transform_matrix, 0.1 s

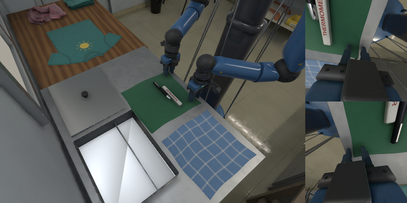R 199 -186 18, 0 0 -100, 98 -17 0, 32. L 240 19 18, 1 0 -100, -98 18 -1, 32. Base. Camera 787 235 729, -43 -39 -81, -69 72 2
right matrix: 0.175 0.985 0.003 0.199 0.985 -0.175 0.001 -0.186 0.001 0.003 -1.000 0.018; gripper: 0.032
left matrix: -0.179 -0.984 0.006 0.240 -0.984 0.179 0.002 0.019 -0.003 -0.006 -1.000 0.018; gripper: 0.032
base: 0.000 0.000 0.000

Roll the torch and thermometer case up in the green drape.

right matrix: 0.174 0.985 0.001 0.199 0.985 -0.174 0.001 -0.186 0.001 0.001 -1.000 0.011
left matrix: -0.179 -0.984 0.003 0.241 -0.984 0.179 -0.004 0.020 0.003 -0.003 -1.000 0.010
